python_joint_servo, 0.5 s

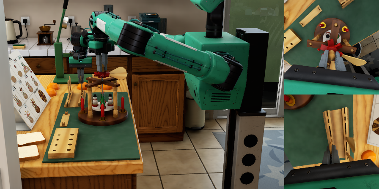R joints 95 42 -89 89 -87 93 136, 654 -241 112, 2 2 -100, 100 2 2, 2. L joints 114 18 -94 93 112 -93 30, 545 3 235, 1 1 -100, -71 -70 -1, 20. Torso joints 647. Base. Camera 529 1628 632, -9 -95 -30, -100 10 1
right.servo_j([1.654, 0.732, -1.550, 1.556, -1.514, 1.620, 2.380])
right.gripper.move(0.002)
left.servo_j([1.987, 0.312, -1.635, 1.627, 1.955, -1.623, 0.515])
left.gripper.move(0.020)
torso.move(0.647)
base.move(0.000, 0.000, 0.000)

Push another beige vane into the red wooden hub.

right.servo_j([1.596, 0.943, -1.411, 1.899, -1.599, 1.271, 2.061])
right.gripper.move(0.000)
left.gripper.move(0.010)
